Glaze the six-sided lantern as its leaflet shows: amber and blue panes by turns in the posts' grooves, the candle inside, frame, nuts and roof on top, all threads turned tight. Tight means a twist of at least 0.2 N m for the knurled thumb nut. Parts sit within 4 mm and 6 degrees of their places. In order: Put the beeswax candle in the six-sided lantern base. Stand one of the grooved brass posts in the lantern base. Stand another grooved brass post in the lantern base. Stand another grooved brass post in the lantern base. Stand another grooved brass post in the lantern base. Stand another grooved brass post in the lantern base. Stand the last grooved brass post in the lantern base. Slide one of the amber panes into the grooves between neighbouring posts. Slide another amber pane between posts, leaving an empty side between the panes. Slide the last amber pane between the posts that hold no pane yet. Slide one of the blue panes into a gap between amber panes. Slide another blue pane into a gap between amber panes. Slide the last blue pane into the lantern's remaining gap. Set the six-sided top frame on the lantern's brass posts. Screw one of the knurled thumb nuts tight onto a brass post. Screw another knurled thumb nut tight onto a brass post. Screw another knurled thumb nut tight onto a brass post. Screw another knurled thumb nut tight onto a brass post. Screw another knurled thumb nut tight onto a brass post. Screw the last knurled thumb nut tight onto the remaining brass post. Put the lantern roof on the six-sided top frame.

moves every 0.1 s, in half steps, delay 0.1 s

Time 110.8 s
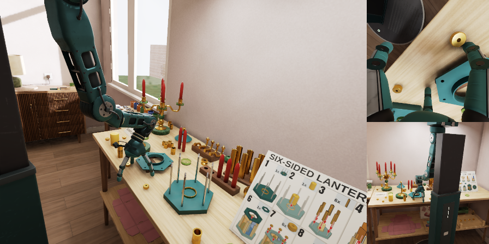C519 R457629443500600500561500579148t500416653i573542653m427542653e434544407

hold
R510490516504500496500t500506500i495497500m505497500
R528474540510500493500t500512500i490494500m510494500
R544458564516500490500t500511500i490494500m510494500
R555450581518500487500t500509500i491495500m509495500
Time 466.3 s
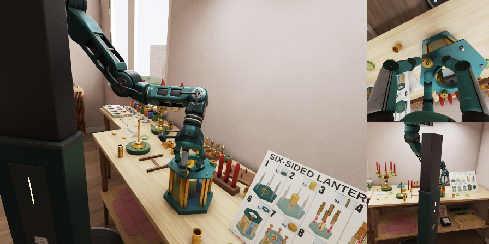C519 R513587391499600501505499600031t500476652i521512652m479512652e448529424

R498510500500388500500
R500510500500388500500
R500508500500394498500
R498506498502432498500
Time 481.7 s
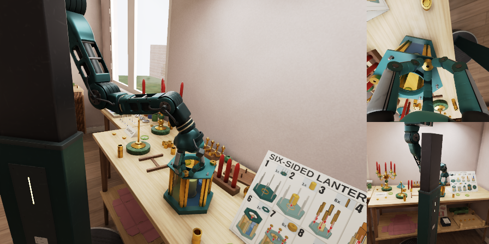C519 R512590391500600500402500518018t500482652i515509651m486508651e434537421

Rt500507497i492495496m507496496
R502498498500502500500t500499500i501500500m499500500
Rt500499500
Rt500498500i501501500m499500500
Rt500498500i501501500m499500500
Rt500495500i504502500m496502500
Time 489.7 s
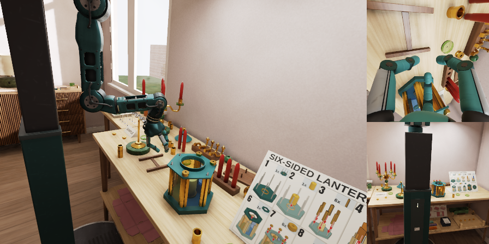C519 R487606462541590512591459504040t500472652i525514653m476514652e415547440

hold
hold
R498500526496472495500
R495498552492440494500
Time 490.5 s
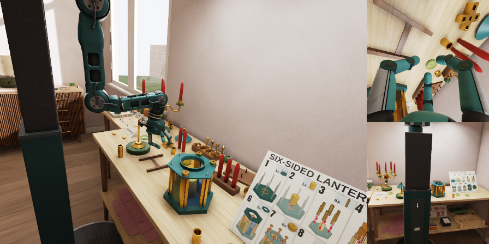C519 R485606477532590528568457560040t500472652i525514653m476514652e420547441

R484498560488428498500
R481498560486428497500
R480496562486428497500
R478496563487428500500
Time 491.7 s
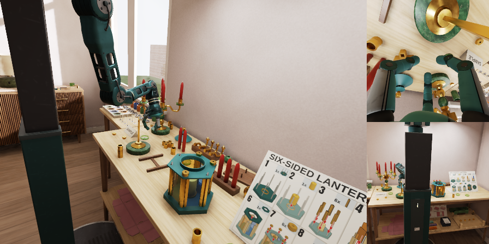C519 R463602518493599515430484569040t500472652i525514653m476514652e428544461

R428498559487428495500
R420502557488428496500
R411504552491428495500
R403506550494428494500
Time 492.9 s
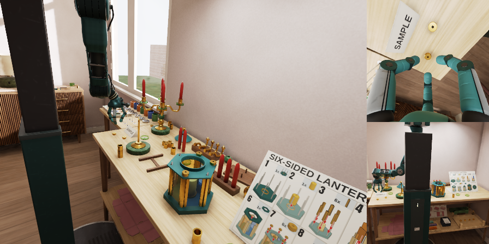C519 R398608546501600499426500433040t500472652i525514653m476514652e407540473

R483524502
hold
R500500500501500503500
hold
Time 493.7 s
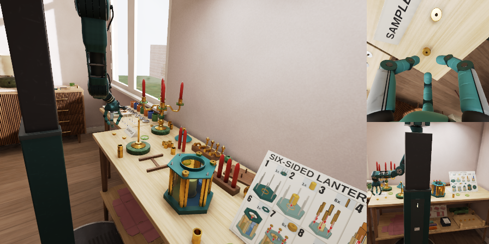C519 R397615546500600500428500430040t500472652i525514653m476514652e407539475

R505544503
R504544502
R504542502
R502538501
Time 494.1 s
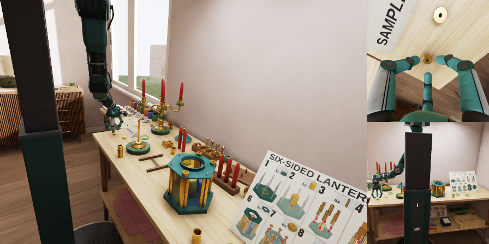C519 R397625547500600499428500431040t500472652i525514653m476514652e405537480

R502530501
R500516500
hold
hold
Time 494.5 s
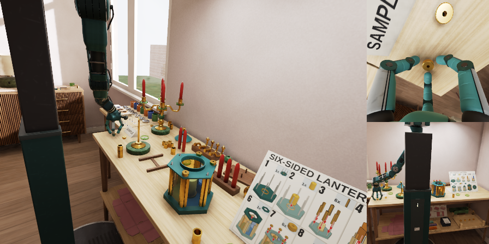C519 R398629547500600500428500431040t500472652i525514653m476514652e404535483

hold
hold
hold
Rt500505500i495497500m505497500
Rt500511500i490494500m510494500
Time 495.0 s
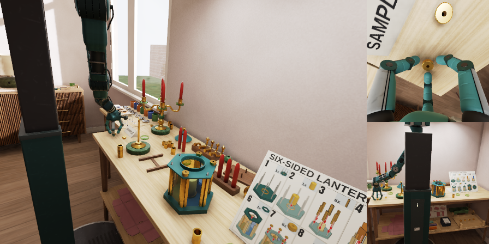C519 R398629547500600500428500431038t500473652i524514653m476514653e404535483

Rt500511500i489494500m510494500
Rt500504500i497498499m502499499
Rt500504498i493496496m506496497
Rt500509495i487493492m512493493
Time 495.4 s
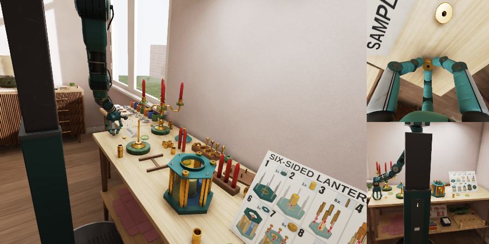C519 R398629547500600500428500431022t500481652i517510652m483510652e404535483

Rt500512494i483490491m517490491
Ri484491492m515491492
R500484500i485491492
R500458500500502500500
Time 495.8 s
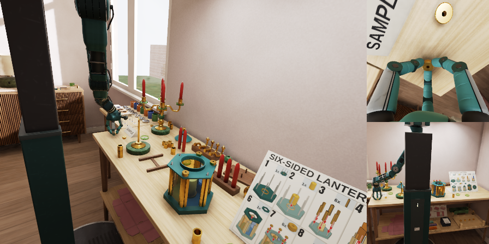C519 R398628547500600500428500431019t500482652i516509652m485509652e405535482

R500426500500510500500
R501396498500522500500
R506378497500530500500
R512370495500534500500
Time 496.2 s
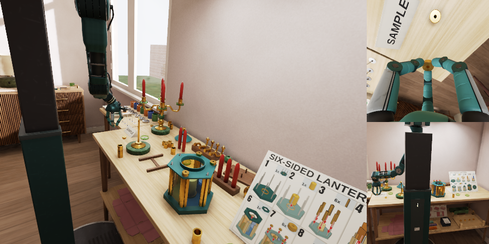C519 R398607547500600501419500441019t500482652i516509652m485509652e407539475

R535380489498536499500
R568398479498536499500
R598424469497536501500
R618452461497536501500
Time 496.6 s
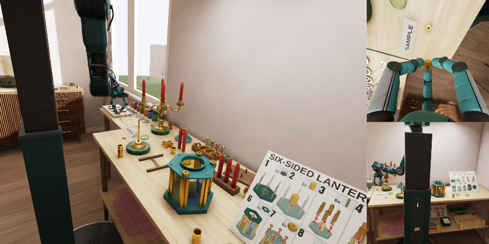C519 R411585543499600501407500464019t500482652i516509652m485509652e411541473

R627474457498536499500
R628490451499536497500
R626496447499536497500
R625498444498536499500
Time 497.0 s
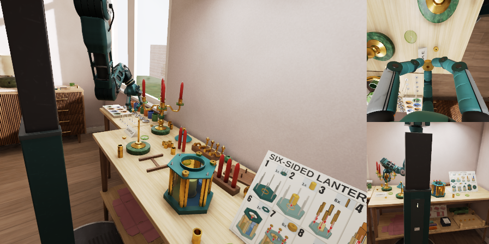C519 R437582532499600501401500489019t500482652i516509652m485509652e420543467

R622500441498536499500
R621500435499536497500
R618498432499536497500
R617498426499536497500
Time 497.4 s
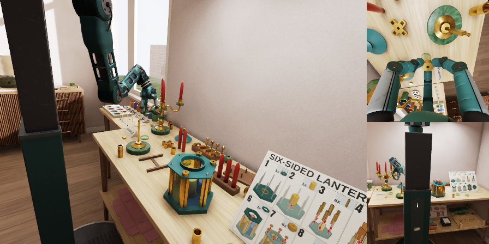C519 R463582519499600501401499516019t500482652i516509652m485509652e426544462

R612500422499534497500
R611500416498536499500
R605498413498536499500
R601498409499536497500
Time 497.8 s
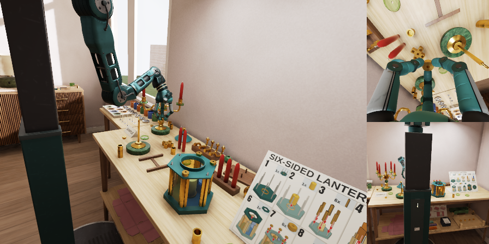C519 R486581501499600501409499541019t500482652i516509652m485509652e432544458

R597500402499530497500
R590500399499524497500
R586498394498516499500
R582498389t500512494i486491492m514491492
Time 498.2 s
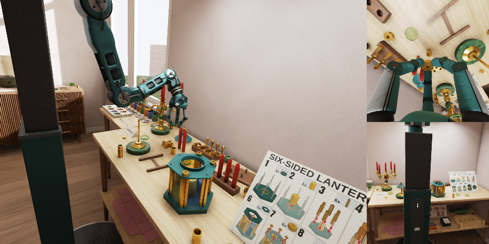C519 R505581480499600501417499556019t500482652i516509652m485509652e439544454

R576498384i486491492m514491492
R569498380i486491492m514490492
R561498378i486490492m514490492
R555498375i486490492m514490492
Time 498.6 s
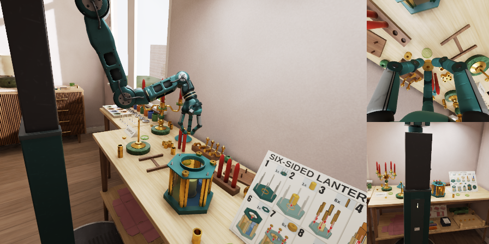C519 R520581455499600501418499557019t500482651i516509652m485509652e445543448

R548498372i486490492m514490492
R543498369i486490492m514490492
R537498368i486490492m514490492
R528500367i486490492m514490492
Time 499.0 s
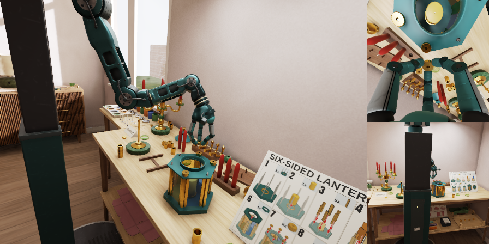C519 R529580428499600501418499557019t500482651i516509652m485509652e451541440

R521502368i486490492m514490492
R516504368i486490492m514490492
R513510387i486490492m514490492
R509520416i486490492m513490492
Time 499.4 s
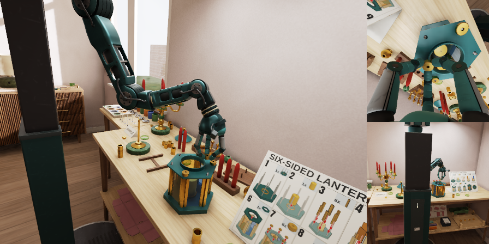C519 R533582400499600501418499557019t500482651i516509652m485509652e457538430

R505520453i486490492m513490492
R502510483i486490492m513490492
R501502498i486490492m513490492
R499500502498500499500i486490492m513490492
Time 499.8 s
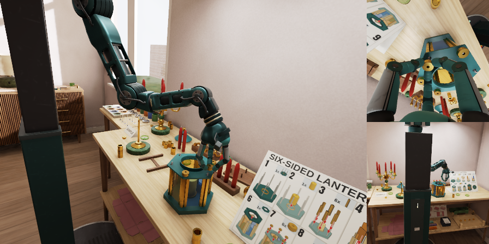C519 R533585394500600501418499557019t500482651i516509652m485509652e458537427

Ri486490492m513490492
R498502499i486490492m513490492
R496510495i486490492m513490492
R494516494i486490492m513490492
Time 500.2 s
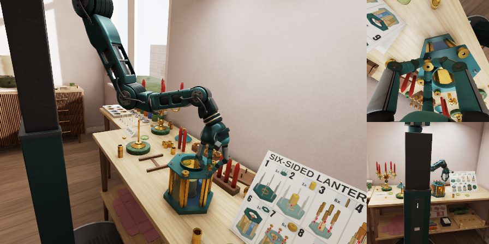C519 R533585394500600500418500557019t500482651i516509652m485509652e457537427

R496516498i486490492m513490492
R500514500i486490492m513490492
R500514500i486490492m513490492
R500512500500524500500i487490492m513490492
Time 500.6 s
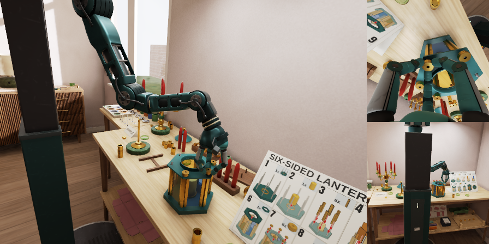C519 R533589393500600500418500557019t500482651i516509652m485509652e457537427

R497506501500566500500i487490492m513490492
R499500502500598500500i487490492m513490492
R499500502500610500500i487490493m513490492
R499500502500614500500i487490493m513490492
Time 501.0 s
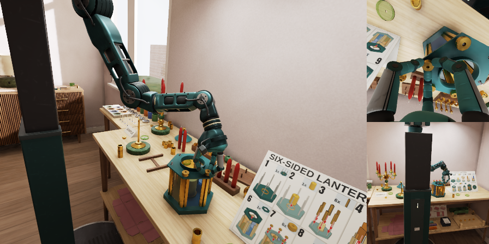C519 R532590393500600501466499594019t500482651i515509652m485509652e463534428

R499500502500614500500i487490493m513490492
R500500500500614500500i487490492m513490492
R502500501502614501500i487490492m513490492
R502500501503616499500i487490492m513489492
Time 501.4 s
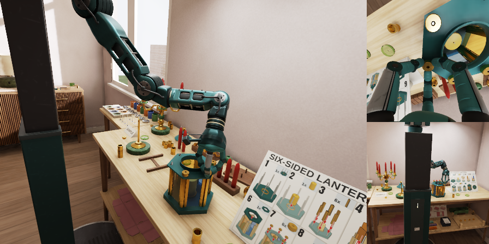C519 R532590393501600500548499588019t500482651i515509652m485509652e477523426

R500500500506614497500i487490493m513489492
R499498502506614492500i487490493m513489492
R499498502507614488500i487490493m513489492
R499498502504614488500i487490492m513489492
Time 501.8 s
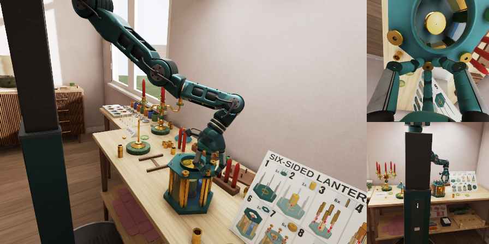C519 R532590393507600501597493523019t500482651i515509652m485509652e486511418

R501498503502612492500i487490492m513489492
R501498503502614496500i487490492m514489492
R502498501503614499500i487490493m514489492
R504500502505614503500i487490493m514489492
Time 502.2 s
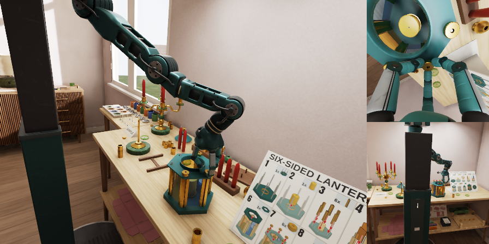C519 R532590394508599494582490443019t500483651i515509652m484509652e484509412

R503500499507614504500i487490492m514489491
R504500497510614503500i487490492m514488491
R502500496511614501500i487490492m514488491
R501502498509614500500i487490492m514489491
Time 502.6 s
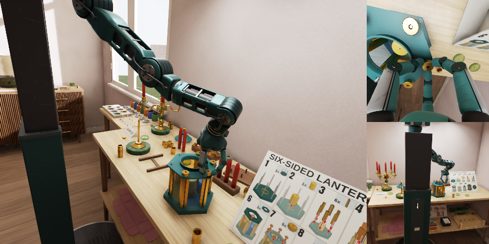C519 R532590394501600497512497401019t500482651i515509652m484509652e478515409

R501502498507614499500i488490493m514489492
R500500500504614497500i488490493m514489492
R500500500501614498500i488490493m514488492
R500502500501614498500i488490493m514488492
